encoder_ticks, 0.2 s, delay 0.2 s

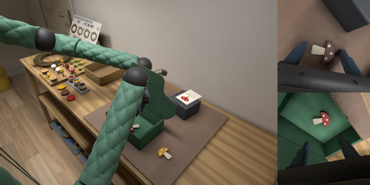R joints 0 24 1 124 40 -105 147, 593 -324 124, 20 26 -95, -79 62 0, 66. L joints 62 -1 -87 61 66 -53 -6, 837 -311 30, 16 -40 -90, -93 -37 0, 80. Torso joints 862. Base. Camera 152 -694 643, 64 49 -59, 60 -80 0
2047,2323,2064,3457,2505,853,3717,66,2748,2038,1056,2737,2794,1445,1984,80,862,0,0,2048

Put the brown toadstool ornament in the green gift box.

2046,2323,2064,3456,2505,853,3717,66,2748,2038,1057,2736,2795,1444,1982,40,862,0,0,2048
